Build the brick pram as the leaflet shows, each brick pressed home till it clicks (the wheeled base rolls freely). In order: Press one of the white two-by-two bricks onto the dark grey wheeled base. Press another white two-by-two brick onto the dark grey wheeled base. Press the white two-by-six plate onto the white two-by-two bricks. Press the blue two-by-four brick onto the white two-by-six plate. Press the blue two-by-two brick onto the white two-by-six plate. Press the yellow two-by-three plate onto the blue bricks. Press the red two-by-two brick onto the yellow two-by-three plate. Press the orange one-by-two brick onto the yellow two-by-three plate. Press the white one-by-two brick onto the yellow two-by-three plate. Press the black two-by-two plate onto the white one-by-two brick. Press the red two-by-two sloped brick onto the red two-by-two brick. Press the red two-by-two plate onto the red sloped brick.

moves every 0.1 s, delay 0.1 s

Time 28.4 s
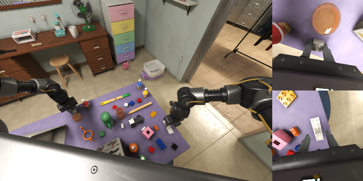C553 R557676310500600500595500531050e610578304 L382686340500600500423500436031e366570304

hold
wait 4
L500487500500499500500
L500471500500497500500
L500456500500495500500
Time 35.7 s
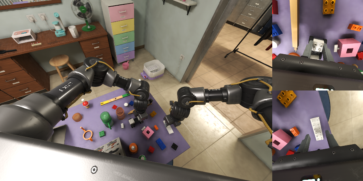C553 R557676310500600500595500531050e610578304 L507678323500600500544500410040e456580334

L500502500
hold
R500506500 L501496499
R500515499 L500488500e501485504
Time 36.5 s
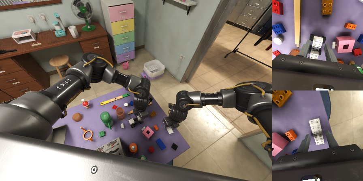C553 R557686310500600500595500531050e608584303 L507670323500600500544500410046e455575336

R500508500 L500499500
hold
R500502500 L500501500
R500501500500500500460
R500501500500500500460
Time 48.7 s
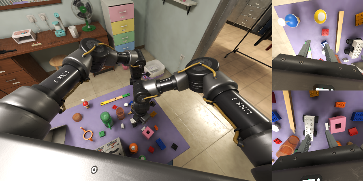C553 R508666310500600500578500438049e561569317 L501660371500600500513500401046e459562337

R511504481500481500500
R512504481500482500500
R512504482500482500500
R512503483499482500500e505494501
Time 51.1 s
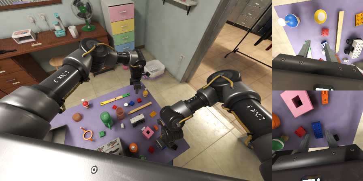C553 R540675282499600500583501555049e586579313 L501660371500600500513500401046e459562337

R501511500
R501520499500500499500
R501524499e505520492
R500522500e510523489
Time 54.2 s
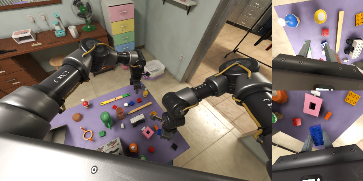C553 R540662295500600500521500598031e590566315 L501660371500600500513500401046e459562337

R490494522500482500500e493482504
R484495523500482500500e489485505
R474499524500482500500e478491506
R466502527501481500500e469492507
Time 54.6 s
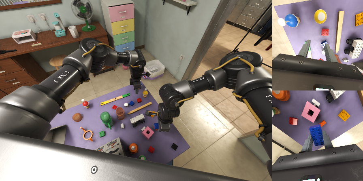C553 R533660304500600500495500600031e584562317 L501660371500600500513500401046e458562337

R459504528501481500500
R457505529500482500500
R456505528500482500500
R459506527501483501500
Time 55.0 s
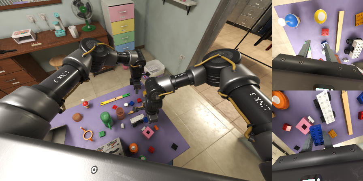C553 R514661317500600500466501594031e568562319 L501660371500600500513500401046e459562337

R470511520501487501500
R482516513501492501500
R492512506
R498505502500499500500
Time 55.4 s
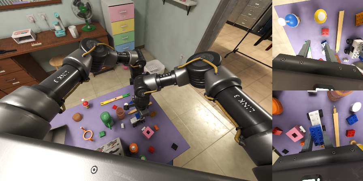C553 R507666322500600500456500590031e559564318 L501660371500600500513500401046e459562337

R500501500
hold
hold
R500508499
R500515499
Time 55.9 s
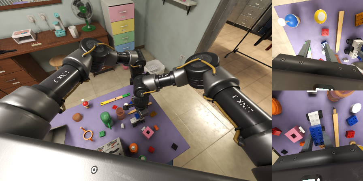C553 R507666322500600500456500590031e558565318 L501660371500600500513500401046e459562337

R500514499
R500508500
R500504500
hold
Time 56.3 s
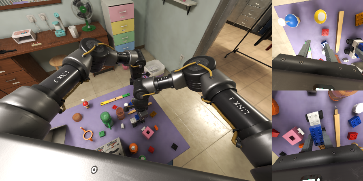C553 R507670322500600500456500590031e557568317 L501660371500600500513500401046e459562337

hold
R500501500500499499500
R500502500
R499503500
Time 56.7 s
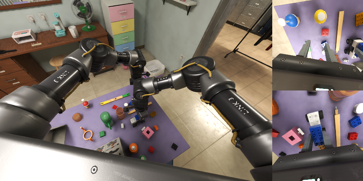C553 R507670322501600500456500590031e557568317 L501660371500600500513500401046e459562337

R499504500
R500506500
R500508500e503505499
R501511500e505511498
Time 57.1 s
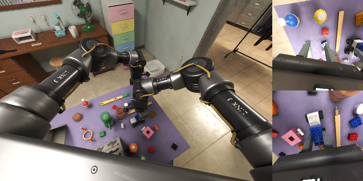C553 R507671322500600500456500590031e556569318 L501660371500600500513500401046e459562338

R501513500e504512498
R501513500500500500500
R501510501
R501506500
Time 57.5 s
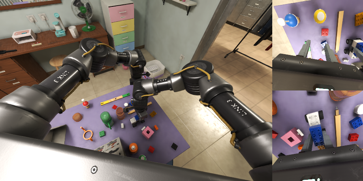C553 R507672322500600500456500590032e557572317 L501660371500600500513500401046e459562338

R501501500
R501500500
hold
hold
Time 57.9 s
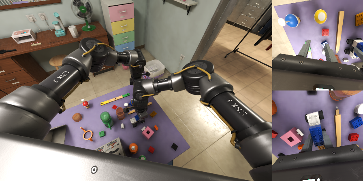C553 R507672322501600500456500590031e558571317 L501660371500600500513500401046e459562337

hold
hold
hold
R500503500
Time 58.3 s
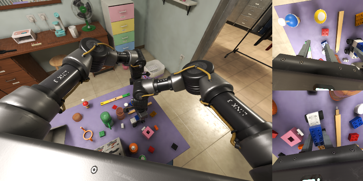C553 R507672322501600500456500590031e558571317 L501660371500600500513500401046e459562337

R500506500
R500509500
R500512500
R501513500
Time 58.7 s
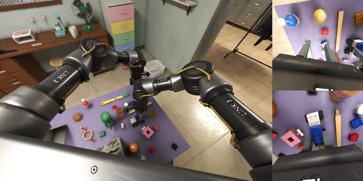C553 R507673323500600501456500590031e557572318 L501660371500600500513500401046e459562338

R502512500
R502506500
R501501500
R501500500
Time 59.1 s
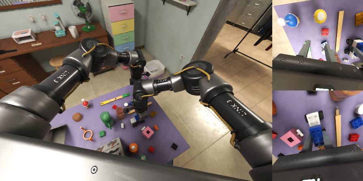C553 R507673322500600500456500590031e558572317 L501660371500600500513500401046e459562337

hold
hold
hold
L500501500
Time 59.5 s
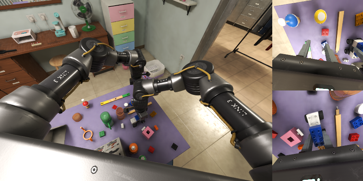C553 R507672322501600500456500590031e558572317 L501660371500600500513500401046e459562337

R500501500500500500515
hold
hold
hold
hold
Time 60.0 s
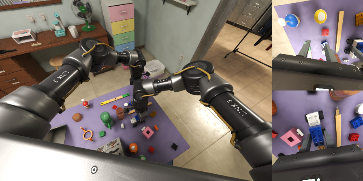C553 R507672322501600500456500590046e558572317 L501660371500600500513500401046e459562337

hold
R500500500
R500490500 L498503497500496500500
R502480501 L496505494500491500500
R514478504500502500500 L494506491500486500500
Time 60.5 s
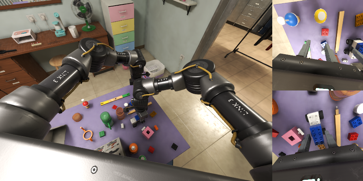C553 R508667322500600500456500590046e559569317 L500661369500600500522500402046e457563338

R527484507500503500500 L493507490500483500503
R536491511500504500500 L494508489500482500500
R539496512500505500500 L494508489499482500500
R540498512499505500500 L494507488499481500500
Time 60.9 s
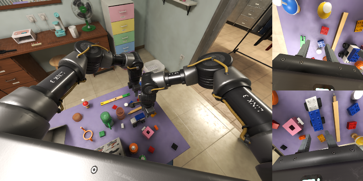C553 R520663326500600501461500592046e572564318 L497663365500600500543500410049e451566338

R540499511499505500500 L493508489500481500500
R540499512500505500500 L492508488500482500500
R540499512500505500500 L492509489500482500500
R540499512500505500500 L493512488500482500500
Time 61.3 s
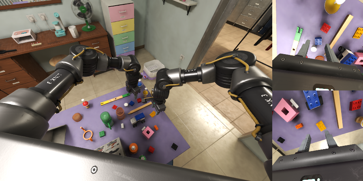C553 R537662331500600500467500594046e586562317 L495666360500600500565500424049e446570338

R539499511500505500500 L493516489500482500500e490508499
R533500509500504500500 L495521491500487500500
R525500507500503500500 L497522495500492500500
R514500504 L498516498
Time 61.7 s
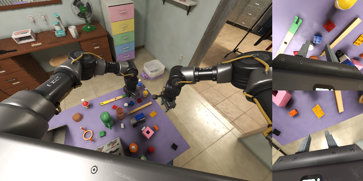C553 R551661335500600500473500596046e597560314 L492674357500600500579500438049e444576337

hold
L500502500
R499501500
hold
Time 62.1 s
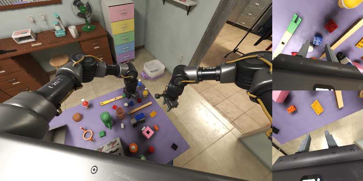C553 R552661335500600500473500596046e598560313 L492675357500600500579500439049e444577337

L500506499500499500500
L500515499
L499522499
L499524499
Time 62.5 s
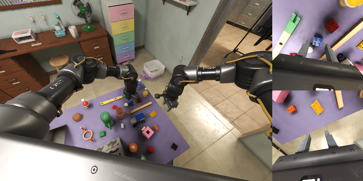C553 R552661335500600500473500596046e598560313 L492680356500600500580500440049e445580336

L500520499
L501514500
L500508500
L500504501
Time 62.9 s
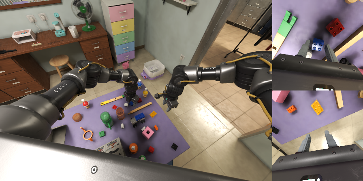C553 R552661335500600500473500596046e598560313 L492686356500600500580500440049e447584334

hold
hold
L500501500500500499460
L500501500500500500460
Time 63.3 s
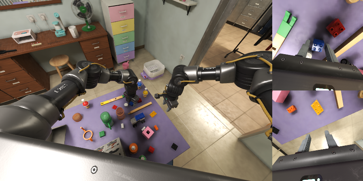C553 R552661335500600500473500596046e598560313 L492686356500600500580500440049e446584334

L500501500500500500460
L500501500500500500460
L500501500
hold
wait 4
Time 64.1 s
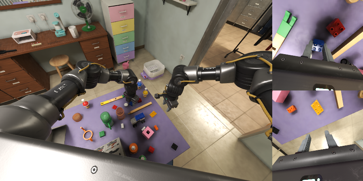C553 R552661335500600500473500596046e598560313 L492686356500600500580500440031e446584334

L500488500
L500474499
L501463493500503500500e487470510
L502461482500506500500
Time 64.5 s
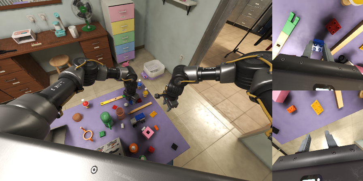C553 R552661335500600500473500596046e598560313 L492677355500600500579500439031e443579336

L503468467500511500500
L504479455499515500500
L505486448499517501500
L506488448499517501500e507490502
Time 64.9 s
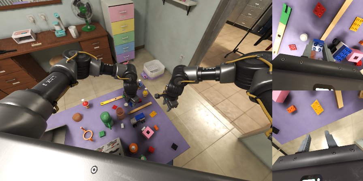C553 R552661335500600500473500596046e598560313 L494666339500600501566500425031e439573338

L507489447499518500500e515482503
L506491449499517500500e518481503
L504500461499513500500
L502508475499508500500
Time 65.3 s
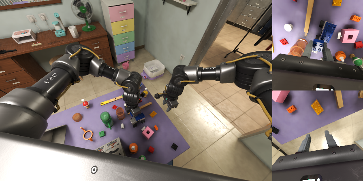C553 R552661335500600500473500596046e598560314 L496662320500600500547500412031e445568339

L501509489500504500500
L500505496
hold
hold
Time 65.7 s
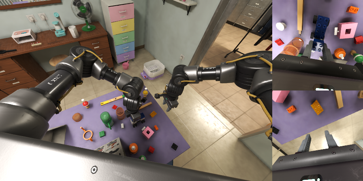C553 R552661335500600500473500596046e598560313 L496664316500600500544500410031e446570338

L498504500
L497508500
L498511500
L499512500
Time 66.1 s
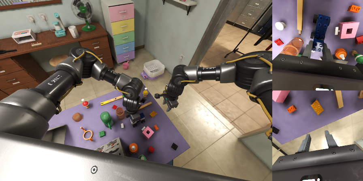C553 R552661335500600500473500596046e598560313 L496667316500600500544500410031e446572338

L501511499
L502509500
hold
L500503500
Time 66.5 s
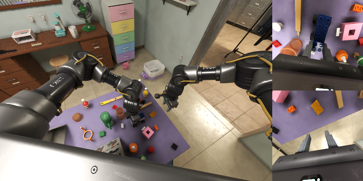C553 R552661335500600500473500596046e598560313 L496670316500600500544500410031e446575337

hold
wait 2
L500502500499499501500
hold
L500503500
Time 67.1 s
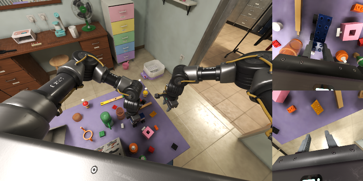C553 R552661335500600500473500596046e598560313 L496670316500600499545500411031e446575337

L500504500
L500506500
L500506500
L500508500
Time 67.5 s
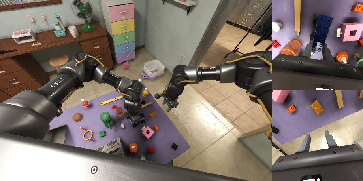C553 R552661335500600500473500596046e598560314 L496671317500600500545500411031e446576337

L500509500
L500507500
hold
L499505499
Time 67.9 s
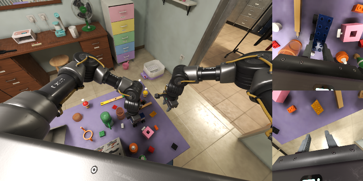C553 R552661335500600500473500596046e598560314 L496672317500600500545500411031e446576337

L499502499
hold
L500502500
hold
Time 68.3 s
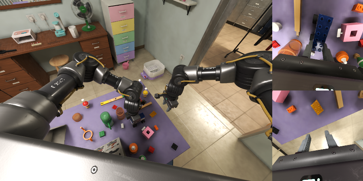C553 R552661335500600500473500596046e598560313 L496672316500600500545500411031e446576337

hold
hold
hold
L500502500500501500515
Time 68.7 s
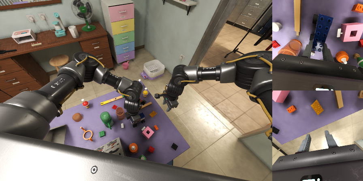C553 R552661335500600500473500596046e598560313 L496672316500600500545500411031e446576337

hold
L500502500500500500500
hold
L500498500
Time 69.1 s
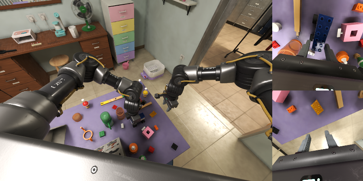C553 R552661335500600500473500596046e598560313 L496672316500600500545500411046e446576337

L500487501
L500476506500501500500
L499479521500505500500e494473506
R499502500 L498490537500508500500e491477505
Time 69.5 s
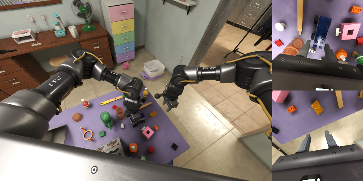C553 R552661335500600500473500596046e598560313 L496665320500600500542500409046e445570338

R494504500500497500500 L497497547500509500500e490482504
R488506500500492500500 L497500548500510500500e493486503
R482508500500488500500 L497500549500510500500
R478509499500485500503 L498500548500510500500
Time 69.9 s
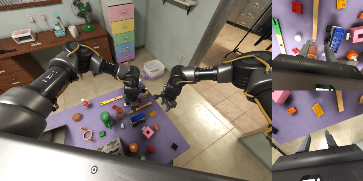C553 R546663335500600500462500592046e594561314 L494663342499600499528499404046e443565339

R476511499500483500500 L498500547500510500500
R476512499500483500503 L498500547501510499500
R476516499500483500500 L497500547501509500500
R477519499500484500500 L498500547501509500500e517492499
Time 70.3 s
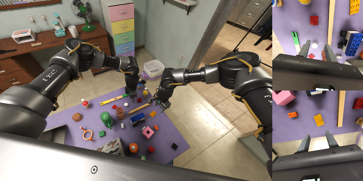C553 R538667335500600500443500582050e584564317 L494663359500600499516499401046e446563339

R484523499500489500500 L499500541500509500500e519492497
R492523500500495500500 L499500533501507500500
R497515500501498500500 L500501519501504500500
R499506500 L500501507
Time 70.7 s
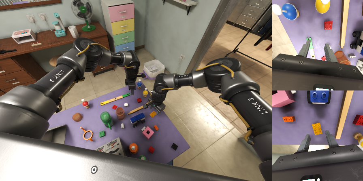C553 R533676334500600500434500575050e577570317 L493663372500600500506500400046e453563338

hold
hold
hold
R501510499
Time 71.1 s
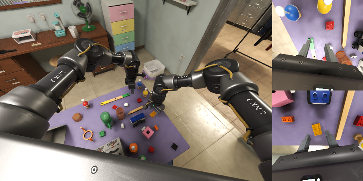C553 R533676334500600501434500575050e578570317 L493663373500600500506500400046e453563338

R501520498
R500525498
R500523500
R500518500
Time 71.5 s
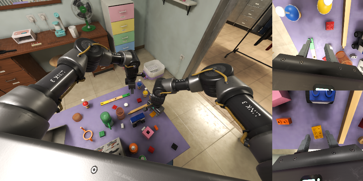C553 R533684334500600500434500575050e576576316 L493663373500600500506500400046e453563338

R500511500
hold
R500502500
hold
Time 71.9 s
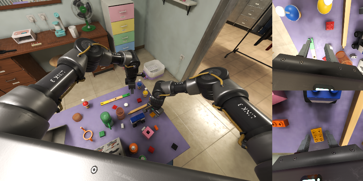C553 R533687334500600500434500575050e575578315 L493663373500600500506500400046e453563338

R500501500500500500460
R500501500500500500460
R500501500500500500460
R500501500500500500464
hold
